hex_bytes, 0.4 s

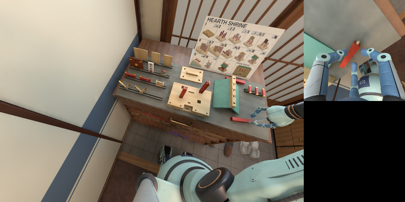R 559 586 151, -15 99 3, -14 0 -99, 38, tips 0 -27 147, 23 14 147, -24 14 146. Base. Camera 641, 0 91 42, 100 0 0

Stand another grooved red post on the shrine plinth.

81D804913800800800BA1800800800800800800800800800800800800
